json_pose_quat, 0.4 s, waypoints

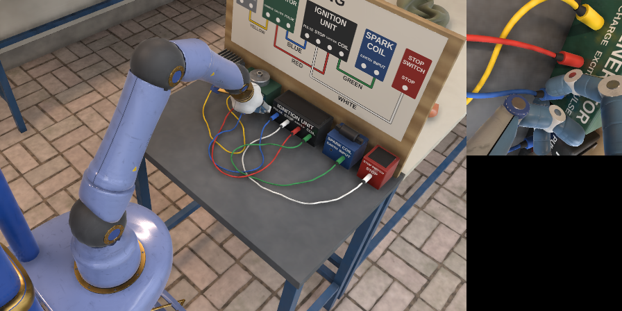R 644 92 26, 55 17 -81, 83 -17 53, 19, tips 0 28 100, 13 3 133, -11 3 133. Base. Camera -163 -535 910, 52 44 -73, 69 -72 5
{"arm": {"position": [0.644, 0.092, 0.026], "rotation": [0.126, 0.711, 0.633, 0.278], "gripper": 0.019, "thumb": [0.000, 0.028, 0.100], "index": [0.013, 0.003, 0.133], "middle": [-0.011, 0.003, 0.133]}, "base": [0.000, 0.000, 0.000]}

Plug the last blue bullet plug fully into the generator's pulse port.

{"arm": {"position": [0.649, 0.092, 0.026], "gripper": 0.004, "index": [0.007, 0.003, 0.131], "middle": [-0.005, 0.004, 0.129]}}
